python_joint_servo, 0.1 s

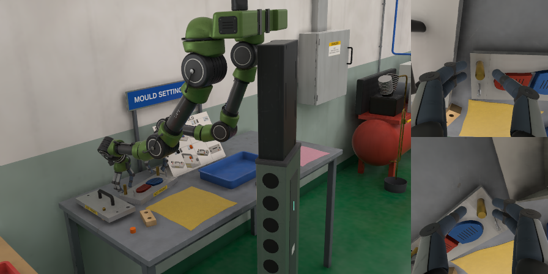R joints 4 14 79 32 -71 121, 598 -205 63, -1 -2 -100, -64 -77 2, 46, tips 0 -32 145, 12 31 146, -12 30 146. L joints -11 31 55 40 -86 88, 623 44 67, 0 0 -100, -17 -98 0, 45, tips 0 32 145, 12 -30 147, -12 -30 147. Torso joints 769. Base. Camera -490 1416 833, 42 -86 -30, -90 -42 -5
right.servo_j([0.069, 0.248, 1.383, 0.560, -1.239, 2.116])
right.gripper.move(0.046)
right.move_thumb(0.000, -0.032, 0.145)
right.move_index(0.012, 0.031, 0.146)
right.move_middle(-0.012, 0.030, 0.146)
left.servo_j([-0.193, 0.534, 0.955, 0.696, -1.492, 1.530])
left.gripper.move(0.045)
left.move_thumb(0.000, 0.032, 0.145)
left.move_index(0.012, -0.030, 0.147)
left.move_middle(-0.012, -0.030, 0.147)
torso.move(0.769)
base.move(0.000, 0.000, 0.000)

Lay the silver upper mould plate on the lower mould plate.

right.servo_j([0.068, 0.248, 1.385, 0.559, -1.241, 2.119])
right.move_middle(-0.012, 0.031, 0.146)
left.servo_j([-0.192, 0.534, 0.958, 0.695, -1.495, 1.531])
left.gripper.move(0.046)
left.move_thumb(0.000, 0.033, 0.145)
left.move_index(0.012, -0.031, 0.147)
left.move_middle(-0.012, -0.031, 0.147)
